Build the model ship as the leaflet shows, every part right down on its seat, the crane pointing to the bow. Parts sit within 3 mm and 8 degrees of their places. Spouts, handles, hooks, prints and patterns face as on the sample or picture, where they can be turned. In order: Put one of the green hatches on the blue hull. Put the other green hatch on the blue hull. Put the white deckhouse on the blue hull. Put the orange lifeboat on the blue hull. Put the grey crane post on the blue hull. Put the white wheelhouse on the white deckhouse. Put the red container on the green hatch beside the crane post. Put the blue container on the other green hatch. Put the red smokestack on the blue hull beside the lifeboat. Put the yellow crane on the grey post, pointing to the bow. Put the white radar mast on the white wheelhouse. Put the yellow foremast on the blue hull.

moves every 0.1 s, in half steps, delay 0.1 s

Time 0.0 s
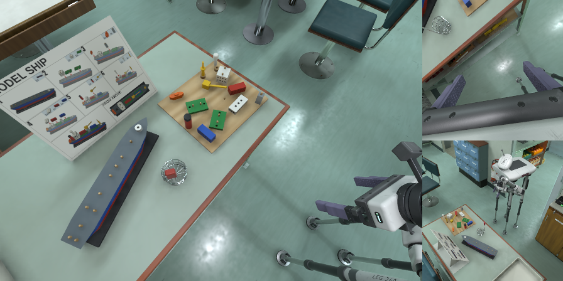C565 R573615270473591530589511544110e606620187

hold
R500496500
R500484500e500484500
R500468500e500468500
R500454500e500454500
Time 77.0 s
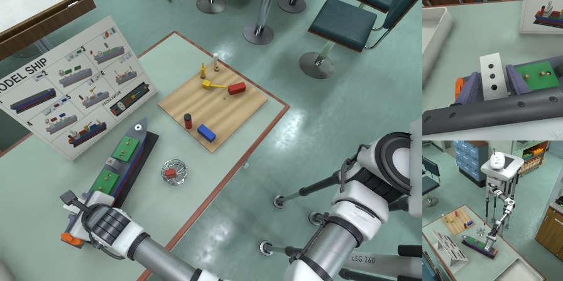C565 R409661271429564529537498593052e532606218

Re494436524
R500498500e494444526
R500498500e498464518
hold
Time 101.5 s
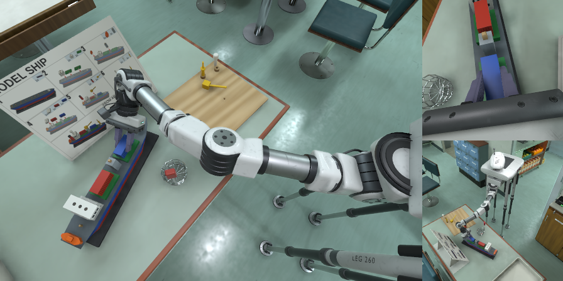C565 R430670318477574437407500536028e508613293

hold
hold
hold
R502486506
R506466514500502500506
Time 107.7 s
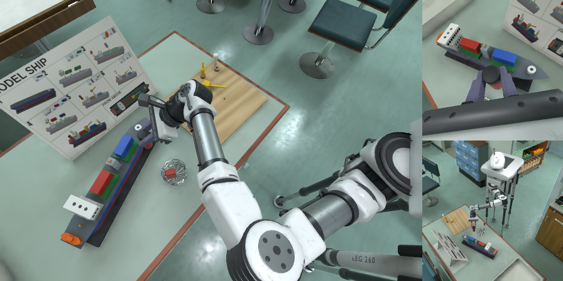C565 R448644311430568478469499595027e521590241

R430474408498462502500
R430474408498462500500
R432474410500460500500
R434476410500460500500
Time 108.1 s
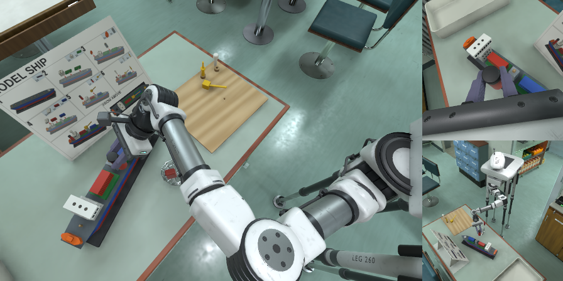C565 R435640294437567461447499585027e521590242

R432476412500462502500
R432476410500462502500
R434480412500462500500
R434486414500462500500
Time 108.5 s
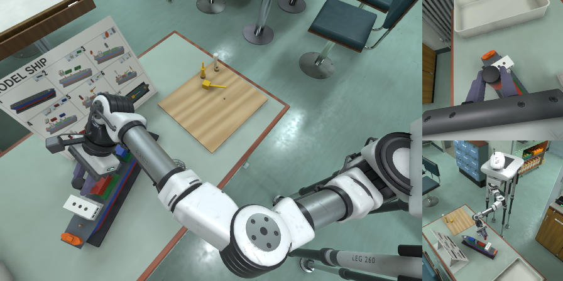C565 R419634273453568443422499563027e516593250

R438502420498464500500
R444518428498468502500
R458546446498476502500
R474578466498484502500
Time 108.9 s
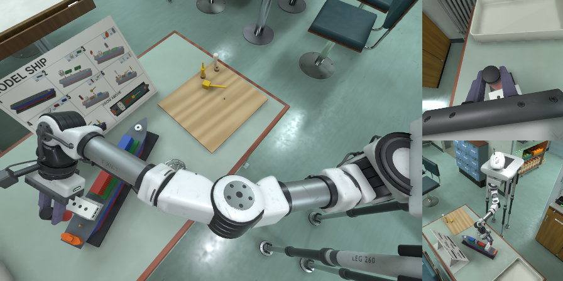C565 R407639257468568434410500543027e510601264

R486594484
R492590496
R498566500500500500500
R500542502
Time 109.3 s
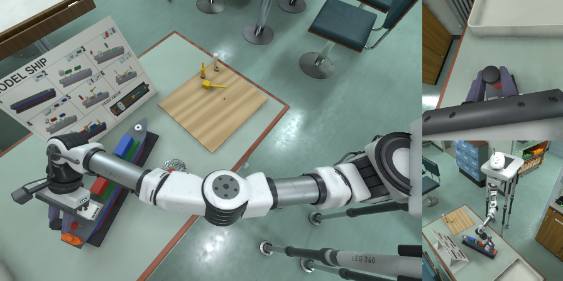C565 R405656255471567432408500540027e508611267

R500522502
hold
hold
R500500500
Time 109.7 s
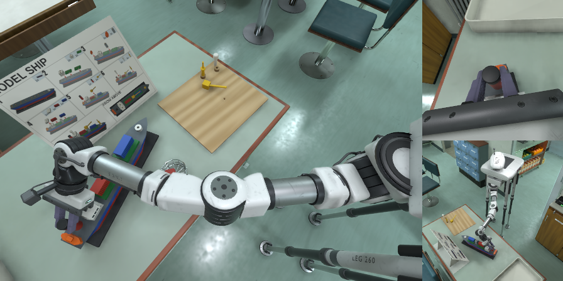C565 R405659255471568432408500539027e508613267

hold
R500504500
R500506500
R500510500
R500510500
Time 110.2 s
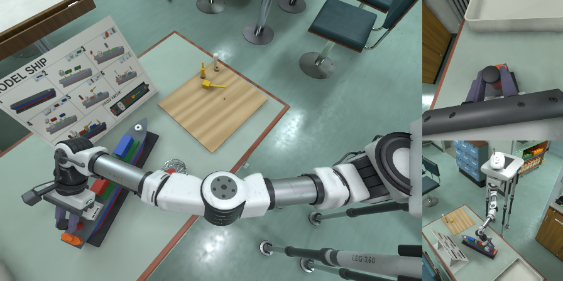C565 R405660255471568432408500540027e508613267

R500512500
R500512500
R500510500
R500510500
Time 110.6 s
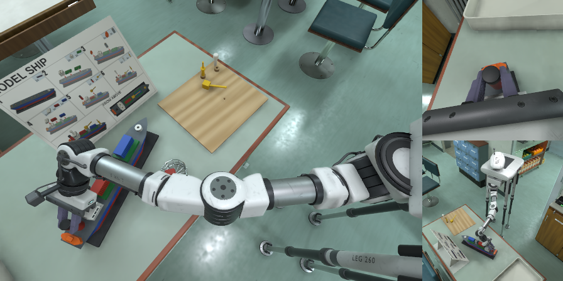C565 R405663255471568432408500540027e508614267

R500512500
R500512500
R500512498
R500514498
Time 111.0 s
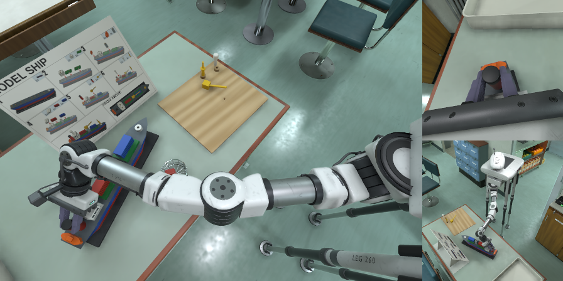C565 R405664255471567432408500539027e508615267

R498514498
R498518498
R498520496
hold
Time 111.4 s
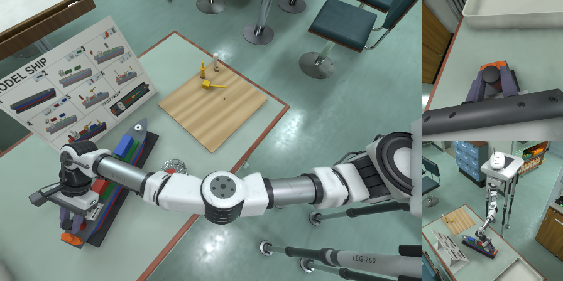C565 R405664255470567432408500539027e508616268

hold
R500512498500500500515
R500502500
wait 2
R500498500
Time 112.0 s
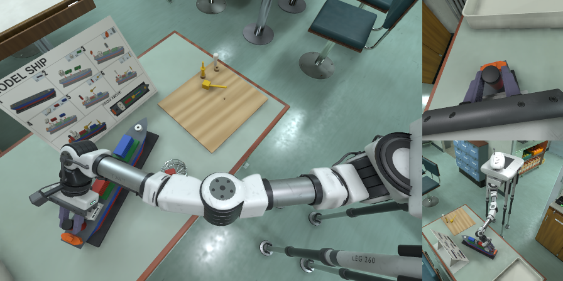C565 R405665255471567432408500539042e508616267

hold
hold
hold
R502486506
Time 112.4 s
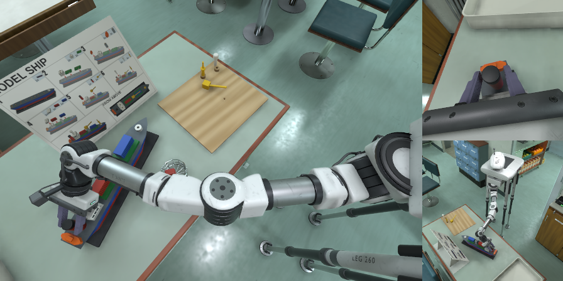C565 R405665255471567432408500539042e508615267

R508470516500500500506
R516450532500504500500
R526438550500508500500
R538440568502512500500
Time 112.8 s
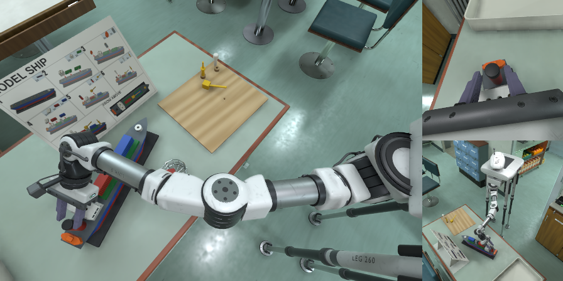C565 R408657260469567433409500541048e508611265

R548454580502516498500
R556472588502522498500
R560488592502526498500
R562500592504528498500
